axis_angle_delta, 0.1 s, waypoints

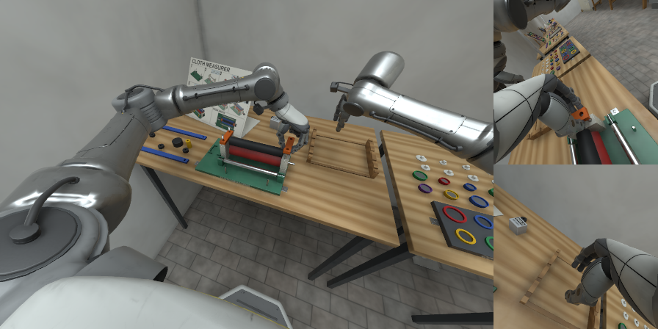R 758 -98 183, 0 0 -100, 100 0 0, 50, tips 13 18 134, 25 84 135, 6 84 135, -11 84 131. L 597 46 151, 0 0 -100, -5 100 0, 18, tips 15 -29 135, 26 -62 135, 8 -64 135, -12 -46 60. Base. Camera 132 28 542, 63 24 -73, 35 -94 0

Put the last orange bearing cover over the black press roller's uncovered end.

right position: 0.0 0.0 0.0; rotation: -0.96 0.28 -0.05 0.2; gripper: 5.1; thumb: 0.0 -0.1 0.0; index: 0.0 0.0 0.0; middle: 0.0 0.0 0.0; ring: 0.0 0.0 0.0
left position: -0.1 0.0 -1.1; rotation: -0.27 0.39 -0.88 0.1; gripper: 0.3; thumb: 0.5 -3.2 -1.1; index: -0.3 1.5 -0.6; middle: -0.2 1.3 -0.6; ring: 0.0 0.0 0.0
base: 0.0 0.0 0.0
